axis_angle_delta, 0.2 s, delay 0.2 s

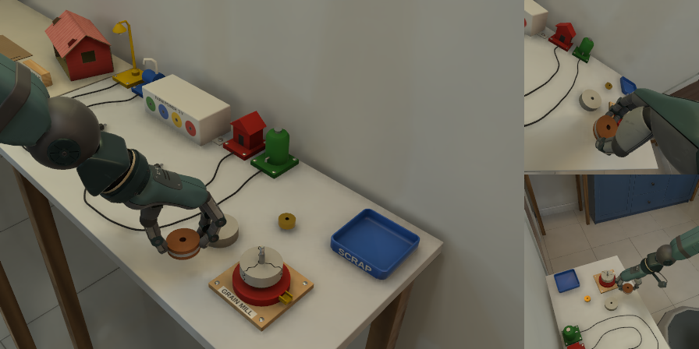R 542 56 62, 1 0 -100, 100 8 1, 38, tips 15 21 124, 24 74 126, 6 74 125. Base. Camera 510 -467 577, 21 76 -61, 97 -25 2

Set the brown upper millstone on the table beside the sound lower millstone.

position: -0.4 0.4 -4.3; rotation: 0.00 0.06 1.00 0.4; gripper: 2.4; thumb: 0.1 1.2 -0.2; index: -0.1 -0.7 -0.2; middle: 0.0 -0.5 -0.2
base: 0.0 0.0 0.0
